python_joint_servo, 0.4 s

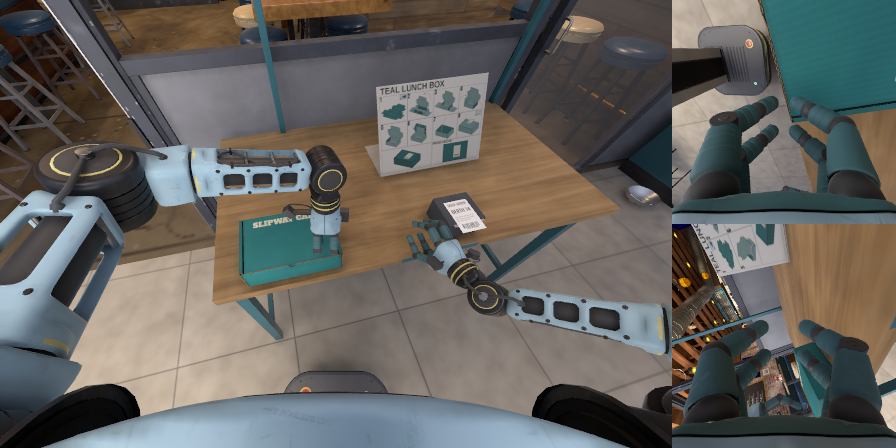R joints 48 73 -101 116 -69 -39 -32, 481 -219 903, 89 40 -24, -30 12 -94, 31, tips 19 -24 131, 19 23 132, -19 23 131, -19 -23 131. L joints 87 17 -103 89 94 -78 -112, 432 21 915, -12 1 -99, 99 -4 -13, 11, tips 19 14 131, 19 -13 131, -19 -14 131, -19 14 131. Torso joints 743. Base. Head 0 54. Camera 125 -2 1433, 58 0 -81, 0 -100 0
right.servo_j([0.833, 1.273, -1.764, 2.022, -1.207, -0.680, -0.563])
right.gripper.move(0.031)
right.move_thumb(0.019, -0.024, 0.131)
right.move_index(0.019, 0.023, 0.132)
right.move_middle(-0.019, 0.023, 0.131)
right.move_ring(-0.019, -0.023, 0.131)
left.servo_j([1.514, 0.305, -1.798, 1.546, 1.639, -1.370, -1.953])
left.gripper.move(0.011)
left.move_thumb(0.019, 0.014, 0.131)
left.move_index(0.019, -0.013, 0.131)
left.move_middle(-0.019, -0.014, 0.131)
left.move_ring(-0.019, 0.014, 0.131)
torso.move(0.743)
base.move(0.000, 0.000, 0.000)
head.move(0.000, 0.948)

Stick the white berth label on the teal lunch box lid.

right.servo_j([0.835, 1.268, -1.763, 2.017, -1.202, -0.677, -0.565])
left.servo_j([1.511, 0.304, -1.798, 1.538, 1.640, -1.370, -1.960])
left.move_index(0.019, -0.014, 0.131)
base.move(-0.019, 0.005, -0.135)
